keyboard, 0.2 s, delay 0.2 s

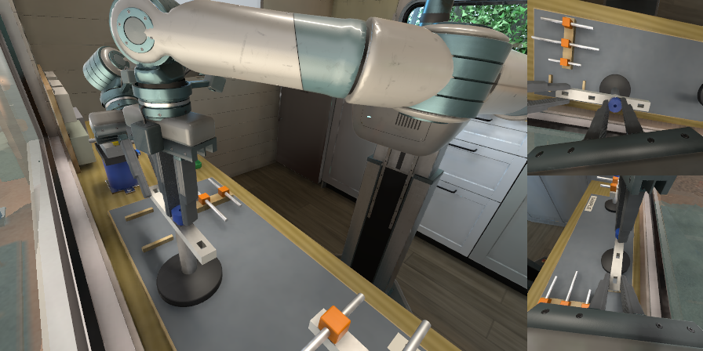R -204 285 431, 41 78 -48, -76 0 -64, 24. L -123 264 335, 0 100 0, 85 0 -53, 28. Base. Camera 436, 2 49 87, 100 -5 0

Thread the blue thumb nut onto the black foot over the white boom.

R> x23 L> e16 x28
